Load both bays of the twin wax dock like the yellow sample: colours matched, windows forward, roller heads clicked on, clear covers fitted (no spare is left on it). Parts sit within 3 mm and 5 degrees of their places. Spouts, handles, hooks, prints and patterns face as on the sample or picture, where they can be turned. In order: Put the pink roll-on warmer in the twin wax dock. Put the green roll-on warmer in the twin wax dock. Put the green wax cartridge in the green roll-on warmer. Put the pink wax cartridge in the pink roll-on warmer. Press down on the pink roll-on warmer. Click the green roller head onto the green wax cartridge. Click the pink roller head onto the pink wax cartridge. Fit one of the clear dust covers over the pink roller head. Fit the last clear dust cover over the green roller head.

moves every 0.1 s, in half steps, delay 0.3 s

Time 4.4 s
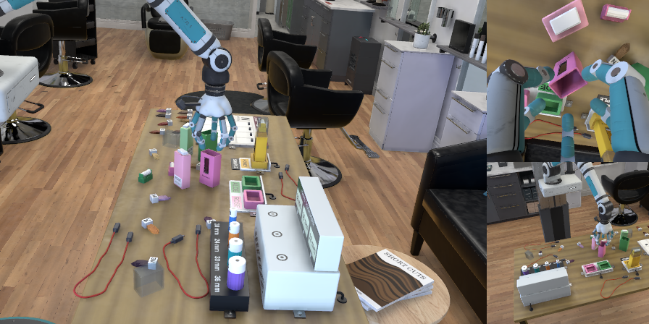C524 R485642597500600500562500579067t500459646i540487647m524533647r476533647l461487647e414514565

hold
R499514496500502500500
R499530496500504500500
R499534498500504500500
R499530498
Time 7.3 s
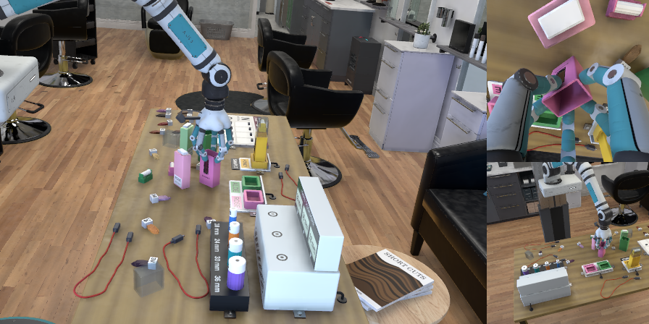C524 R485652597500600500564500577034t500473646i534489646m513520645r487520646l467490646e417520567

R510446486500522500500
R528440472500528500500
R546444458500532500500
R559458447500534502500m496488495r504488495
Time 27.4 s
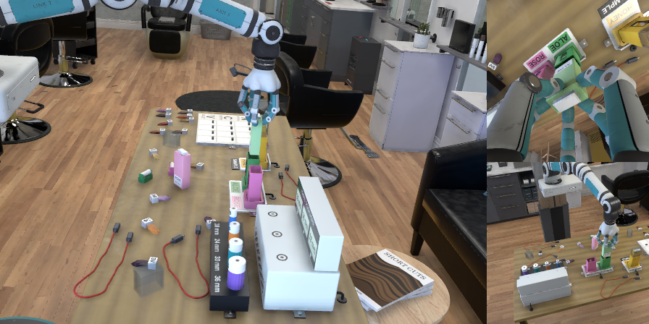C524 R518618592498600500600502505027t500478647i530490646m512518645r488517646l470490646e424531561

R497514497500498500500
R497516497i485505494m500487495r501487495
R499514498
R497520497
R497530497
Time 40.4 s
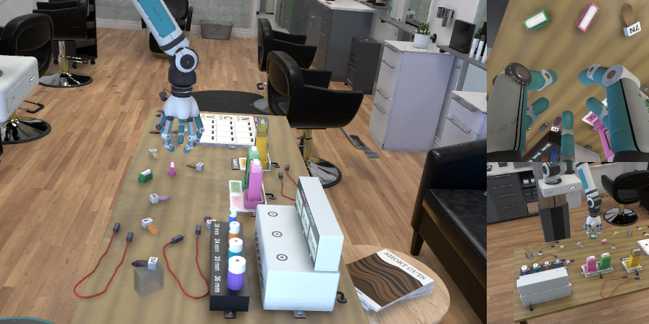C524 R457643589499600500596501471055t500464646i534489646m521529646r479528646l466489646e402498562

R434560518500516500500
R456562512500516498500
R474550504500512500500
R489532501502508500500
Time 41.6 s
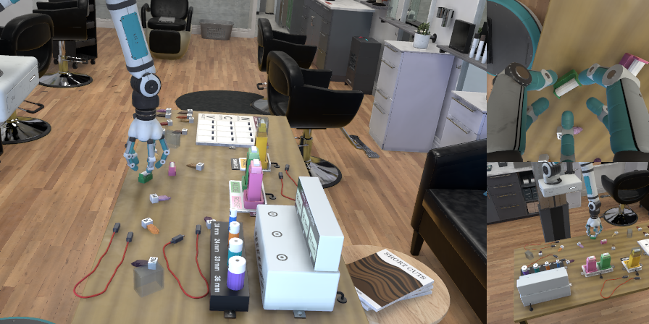C524 R435663596500600499588500453055t500464646i534489646m521529646r479528646l466489646e403506574

R499534498
R498522500
R498510500
hold
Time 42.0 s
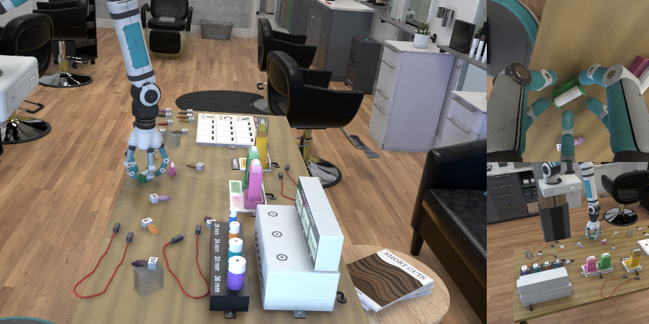C524 R436671595500600499588500453055t500464646i534489646m521529646r479528646l466489646e407512576

R499498498
Rt500501500i499500500m499499500r501499500
Rt500504500i496501500m498497500r503497500l503501500
hold
Rt500504500i496501500m498497500r503497500l503501500
Rt500504500i496501500m498497500r503496500l503501500
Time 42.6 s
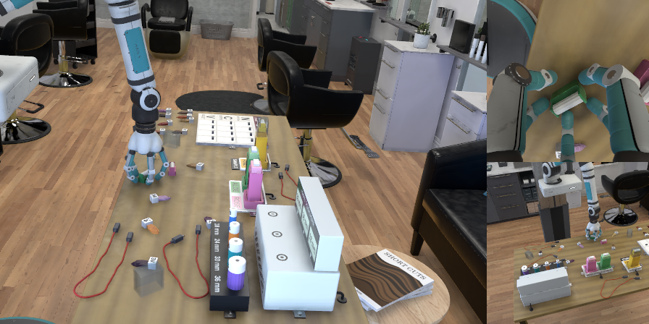C524 R436673595500600499588500453054t500465646i534489646m520528646r479528646l466489646e408514577

Rt500504500i496501500m498497500l503501500
Rt500504500i496501500m497497500r502496500l503501500
Rt500504500i498501500m497496500r502496500l501500500
Rt500504500i501500500r503496500l499500500
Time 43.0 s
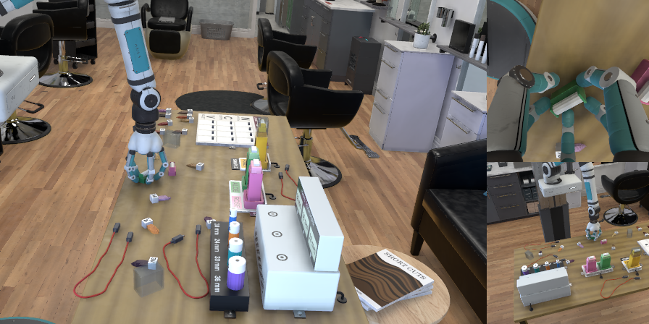C524 R436673595500600499588500453044t500470646i529491646m518525646r483524646l470490646e408514577

Rt500504500i501500500m498496500r503496500
R499498498t500504500m498496500r503496500
Rt500504500m497496500r503496500
Rt500504500m497496500r503496500
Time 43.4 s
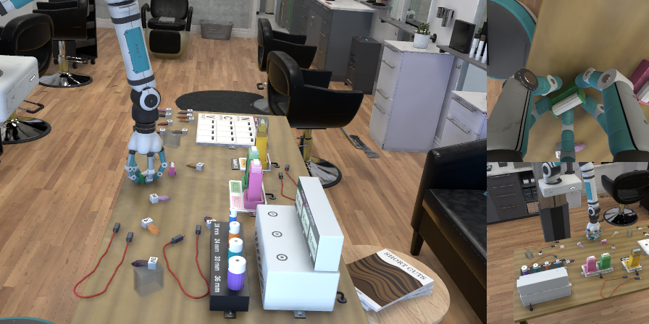C524 R436673595500600499588500453035t500475646i528491647m515521646r485520646l470490646e407514577

Rt500504500m497496500r503496500
Rt500499500m498498500r501500500
Rt500508496i487504495m493490494r508489493l512504496
Rt500517490i475508487m486480485r514480484l524507489
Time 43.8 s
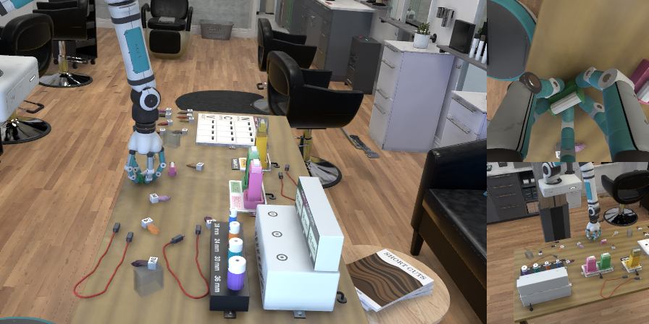C524 R436673595500600499588500453026t500479647i529491647m513517647r488516647l469490646e407514577

Rt500524484i468510479m482474477r518473476l532510481
R499496498t500524485i469509481m484476480r516475479l530509482
R499484498m489478483r512477482
R500470498m491477484r510476483
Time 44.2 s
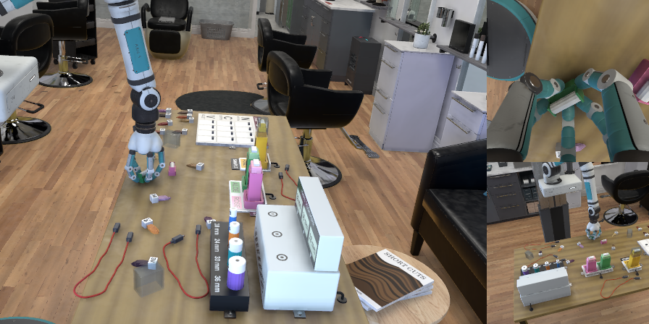C524 R436673595500600499588500453020t500480646i526492646m509514645r491514645l472491646e408514577

R505450497502494499500l530507483
R511432497502490500500
R530420497500488500500i470508481m492476483r509475482l530507482
R546416497500484500500
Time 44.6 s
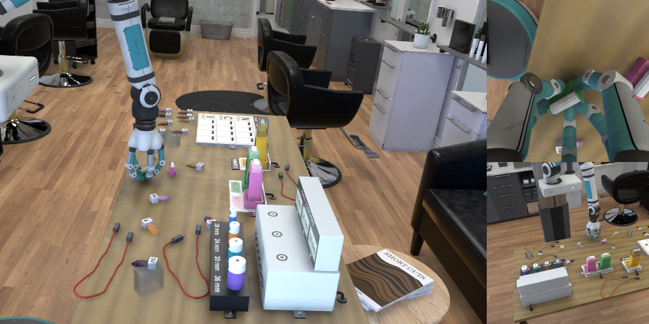C524 R436668595500600500589500454017t500480646i526493645m506514644r494514644l472492645e405509575

R565422496500484500500m493476484r508475483
R580434495500486502500
R588446495500486502500i469507481m494476484r507475483
R594456495500484500500
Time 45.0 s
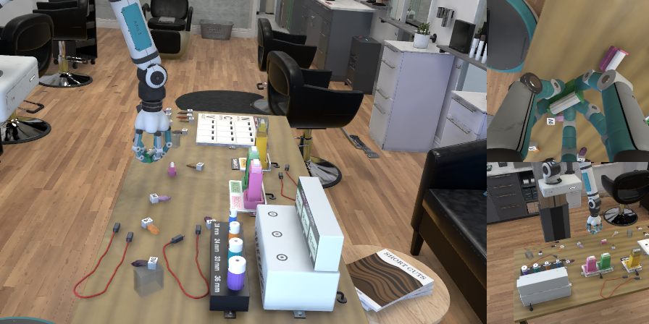C524 R444651595500600501593500463017t500480646i526493645m506514644r493513644l472491645e401499568

R596464495500484500500m495476485r506475484l531508481
R596470495500486500500
R598474494500486498500m496476485
R601476492500484498500
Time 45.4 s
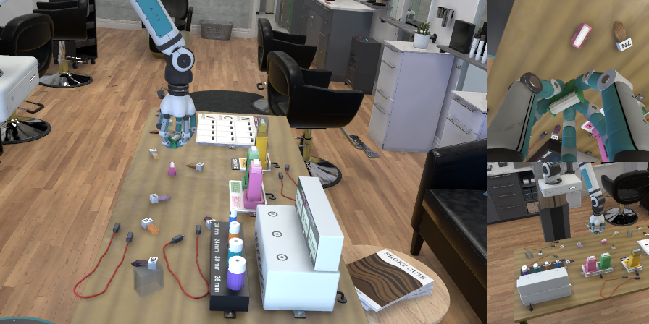C524 R464640594499600500597501474017t500480646i526492645m506514644r493513644l472491645e405502564

R600476494500484500500t500524485m497476486r505475485
R600478494500486500500
R598482494500486498500i469508480m498476486r504475484
R597486493500486498500
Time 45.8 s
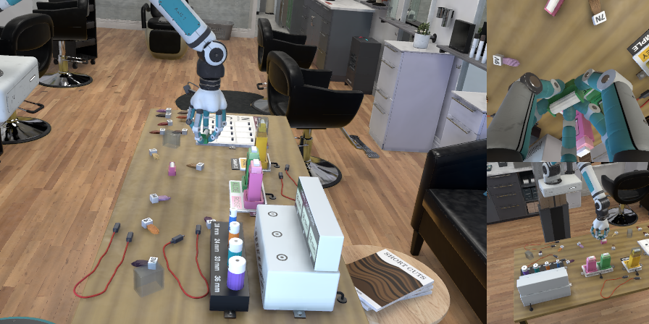C524 R487635593499600500599501486017t500480646i526492645m507513644r493513644l472491645e413511562

R587494497500484500500t500524484m499476486r503474484l531509480
R571504497500484500500
R544512497500488498500r502474485
R521514497501492496500
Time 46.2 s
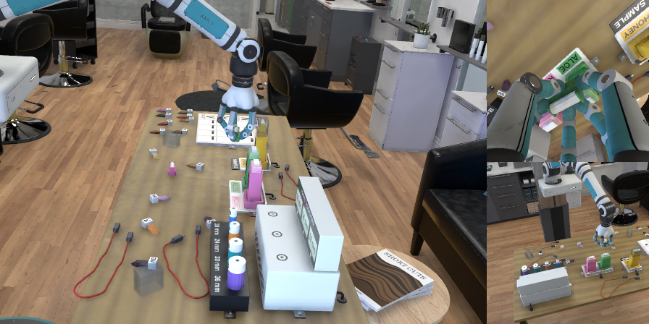C524 R509632592498600500600502497018t500480646i526492645m507513644r493513644l472491645e423529561

R507508498m500476487r501474485l532508480
hold
hold
R500506500500500502500i468509480m501476487r500474486
